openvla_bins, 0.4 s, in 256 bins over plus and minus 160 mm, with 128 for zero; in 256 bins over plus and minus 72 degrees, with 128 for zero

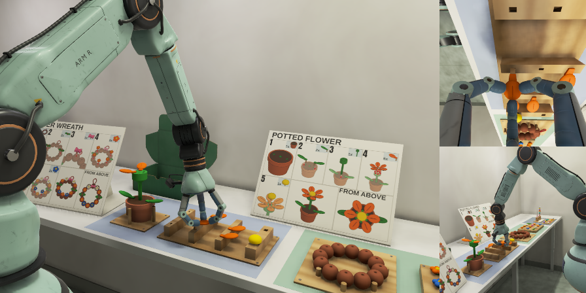R -42 207 943, 15 98 10, 83 -18 53, 28, tips 0 -21 133, 18 10 133, -21 11 133. Base. Camera 457, 3 -98 -21

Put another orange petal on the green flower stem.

109 96 136 145 127 127 22 128 128 128 128 129 129 127 129 128 128 128 128
